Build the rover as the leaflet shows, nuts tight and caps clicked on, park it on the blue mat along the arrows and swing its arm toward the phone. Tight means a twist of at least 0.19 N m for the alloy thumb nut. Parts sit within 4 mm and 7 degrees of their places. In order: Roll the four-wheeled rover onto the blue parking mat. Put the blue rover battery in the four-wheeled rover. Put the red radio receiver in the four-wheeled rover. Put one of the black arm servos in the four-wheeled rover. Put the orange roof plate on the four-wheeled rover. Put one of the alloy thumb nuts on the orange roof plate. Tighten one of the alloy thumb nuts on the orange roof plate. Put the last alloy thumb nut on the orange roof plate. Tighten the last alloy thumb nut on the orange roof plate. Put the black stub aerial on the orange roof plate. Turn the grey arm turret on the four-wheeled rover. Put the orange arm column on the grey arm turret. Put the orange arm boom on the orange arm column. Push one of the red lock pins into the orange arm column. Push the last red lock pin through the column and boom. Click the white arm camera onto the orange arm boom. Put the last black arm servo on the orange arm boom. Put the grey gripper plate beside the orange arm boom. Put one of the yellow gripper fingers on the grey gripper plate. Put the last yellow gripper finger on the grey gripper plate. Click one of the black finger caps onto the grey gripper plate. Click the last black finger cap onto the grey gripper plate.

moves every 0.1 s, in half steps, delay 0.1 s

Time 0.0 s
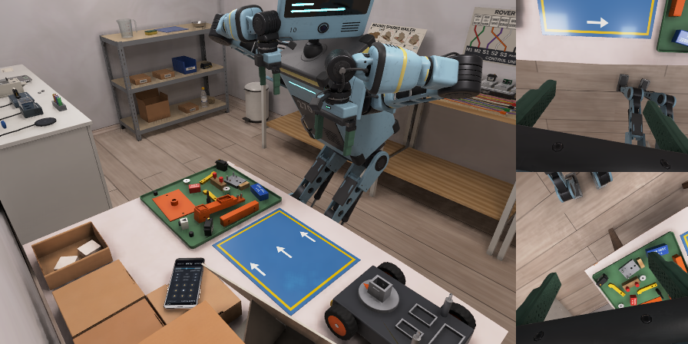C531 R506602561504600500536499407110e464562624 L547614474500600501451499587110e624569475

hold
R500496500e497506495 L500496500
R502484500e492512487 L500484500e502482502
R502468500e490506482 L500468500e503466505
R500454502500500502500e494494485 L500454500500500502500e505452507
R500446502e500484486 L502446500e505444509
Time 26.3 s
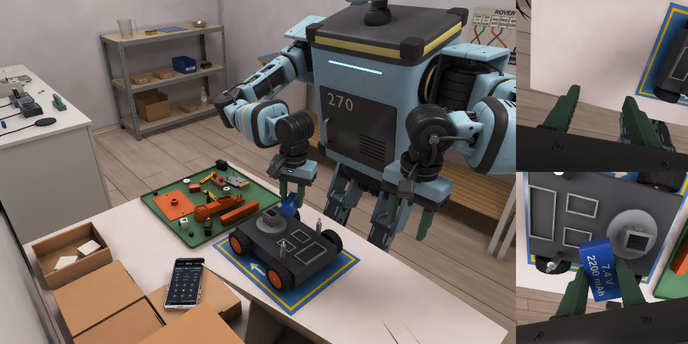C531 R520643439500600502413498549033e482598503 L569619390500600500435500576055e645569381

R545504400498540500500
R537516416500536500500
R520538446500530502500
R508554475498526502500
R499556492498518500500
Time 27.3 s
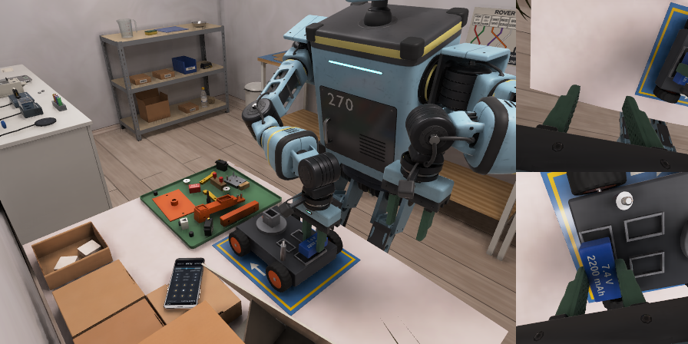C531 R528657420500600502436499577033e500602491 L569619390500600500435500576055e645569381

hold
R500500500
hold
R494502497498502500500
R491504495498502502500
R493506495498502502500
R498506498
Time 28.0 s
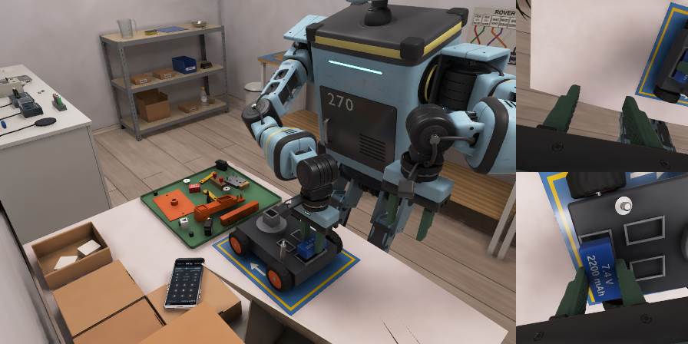C531 R527658420499600501436499577033e499602491 L569619390500600500435500576055e645569381

R500510500
R500512500
R500512500
R500512500
hold
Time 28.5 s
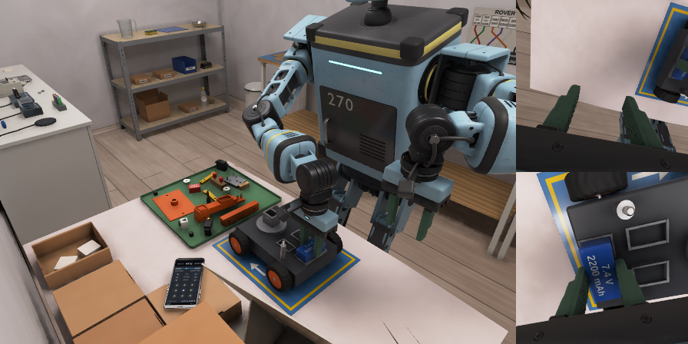C531 R527661419499600500437499577033e500603491 L569619390500600500435500576055e645569381

hold
hold
R500502500500500500510
hold
hold
hold
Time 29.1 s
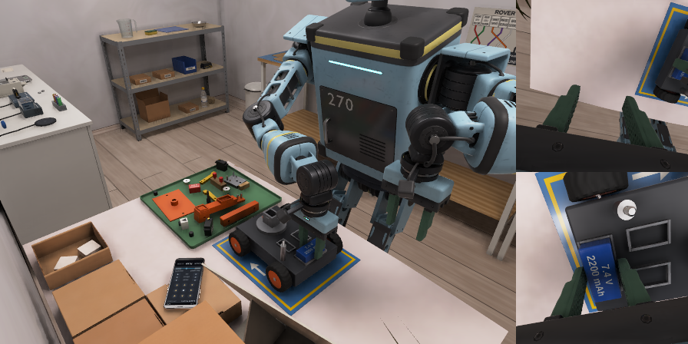C531 R527662419499600500437499577043e500603491 L569619390500600500435500576055e645569381

hold
hold
R500480500
R500458500500498500500
R497446504500494500500
R490448511500490500513
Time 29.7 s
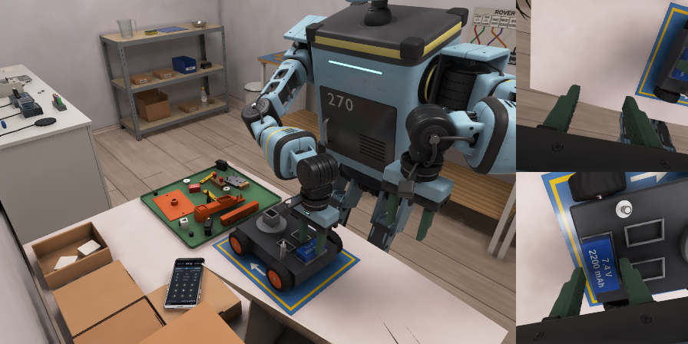C531 R527656420499600500436499577043e499602491 L569619390500600500435500576055e645569381

R471460530500484500500
R452476553500480498500
R430490577500476498500
R418498591500474500500
R413502596502474500500
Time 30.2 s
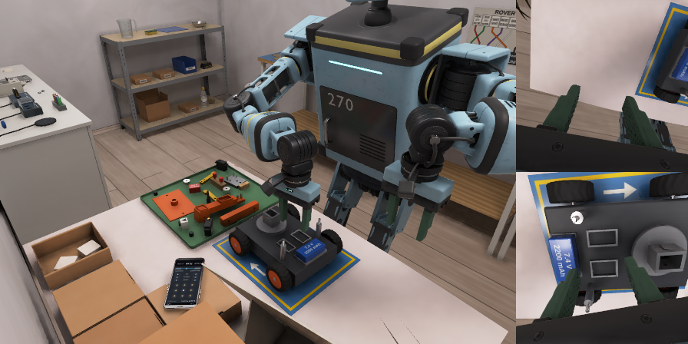C531 R512648435499600499422500562056e481599505 L569619390500600500435500576055e645569381

R415504597502474500500
R415504597500472500500
R413504598500472500500
R413502598502474500500
R415502597502474500500
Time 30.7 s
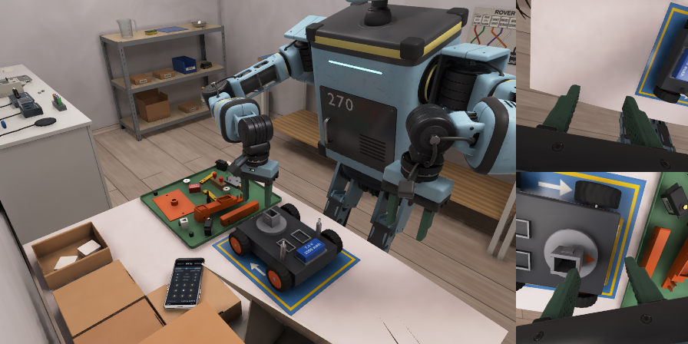C531 R489649462499600499409499541056e464598534 L569619390500600500435500576055e645569381

R415504597502472500500
R413504596502472500500
R413504598500474500500
R413502598500474500500
R413502596500472500500
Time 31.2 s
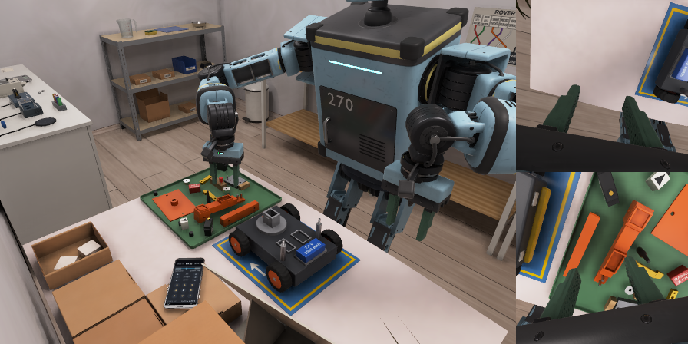C531 R465650488499600500401499516056e459592565 L569619390500600500435500576055e645569381

R413502594500472500500
R415504597502474500500
R417508595502474500500
R427520582500474500500
R442534562500474500500
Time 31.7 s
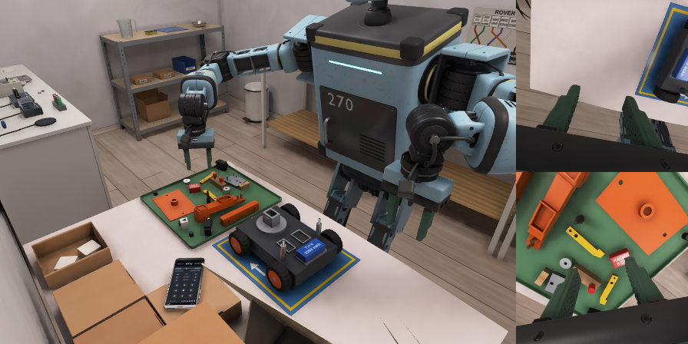C531 R444651511499600500400499494056e462587583 L569619390500600500435500576055e645569381

R466552535500478500500
R488566512500484502500
R498564502500492502500
R500550500500496500500
R500526500
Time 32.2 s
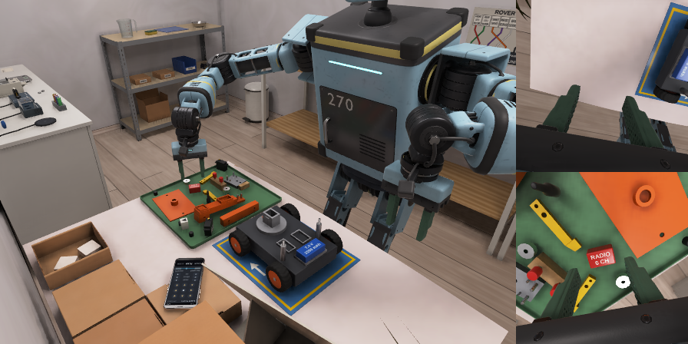C531 R438667517499600500402499479056e464591587 L569619390500600500435500576055e645569381

R500508500
hold
hold
R502518500
R502534500
R502540500
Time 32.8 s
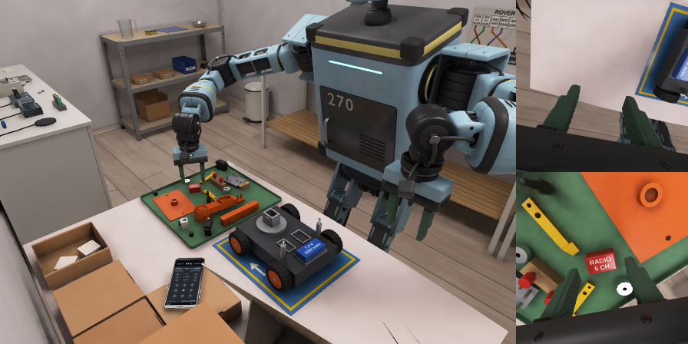C531 R439671517499600500402499478056e465592586 L569619390500600500435500576055e645569381

R500534500
R500522502
hold
hold
R500500500500500500460
R500500500500500500460
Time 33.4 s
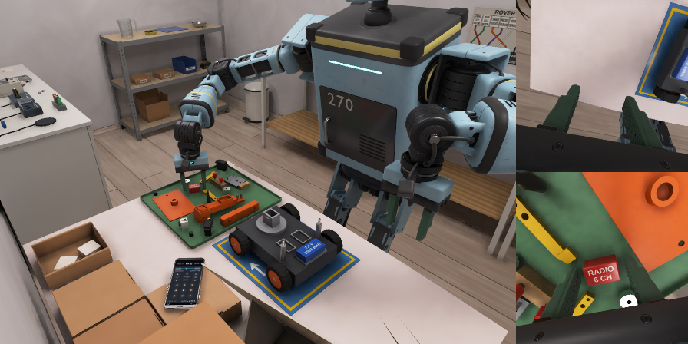C531 R439676518499600500402499478056e465595585 L569619390500600500435500576055e645569381

R500500500500500500460
R500500500500500500460
hold
hold
R500480500
R500456498500502500500
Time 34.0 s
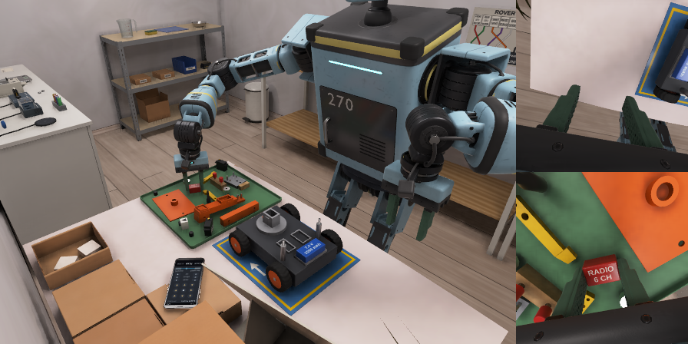C531 R439676518499600500402499478039e465595585 L569619390500600500435500576055e645569381

R500434498500508500500e496468512
R505424497500514500500
R521428479500520500500
R543442458502524500500
R567460433502526500500
